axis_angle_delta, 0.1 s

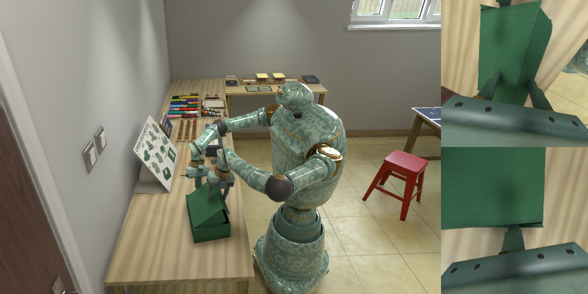R 569 -32 87, 8 34 -94, 97 18 15, 0. L 514 104 144, 20 -1 -98, -98 5 -20, 60. Base. Camera 780 1081 990, -24 -83 -50, -96 28 0

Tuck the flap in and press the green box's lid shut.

right position: 0.0 0.0 -0.5; rotation: -0.92 0.34 -0.21 0.4
left position: 0.3 -0.1 -0.4; rotation: -0.07 -1.00 0.00 7.6; gripper: 5.2
base: 0.0 0.0 0.0
